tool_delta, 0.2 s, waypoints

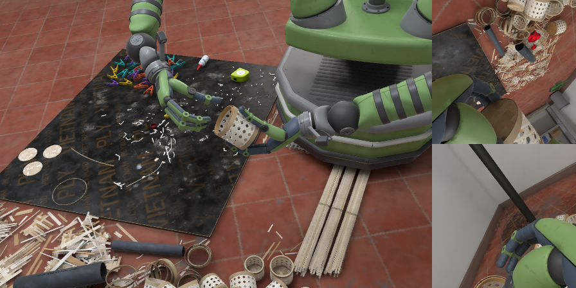R -77 582 727, 88 39 -28, -34 9 -94, 59, tips 15 3 146, 23 77 144, 6 77 144. L -14 631 716, -91 -40 12, 40 -92 0, 86, tips 16 10 145, 23 -91 144, 6 -91 144. Camera 1101, -7 69 72, 99 11 0

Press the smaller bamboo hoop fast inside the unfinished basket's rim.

R499501499508483487499t500500500i500500500m500501500 L500500500500500500485t502462504i498530495m500518497
